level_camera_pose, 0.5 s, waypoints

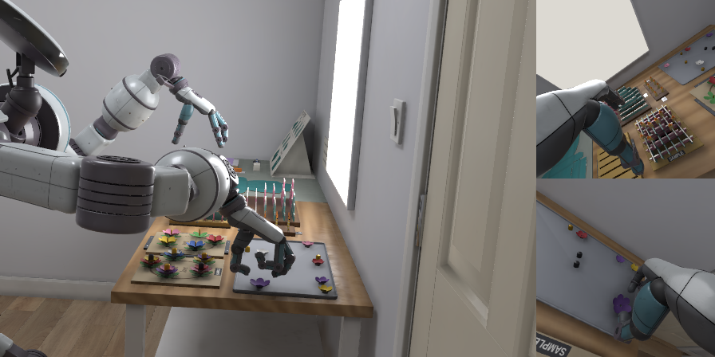R 16 507 1511, -1 100 0, 100 1 -3, 28, tips 24 24 133, 24 92 135, 9 54 93. L -199 296 2175, 0 100 0, -100 0 2, 119, tips 21 14 152, 30 -130 154, 6 -130 154. Camera 538, 1 18 98, 100 -7 0
R504627628499600500600501497028t500500500i500500500m500500500 L450574794500600500400500502119t500500500i500500500m500500500

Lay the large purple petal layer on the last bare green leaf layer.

R504632628500600500600500497029
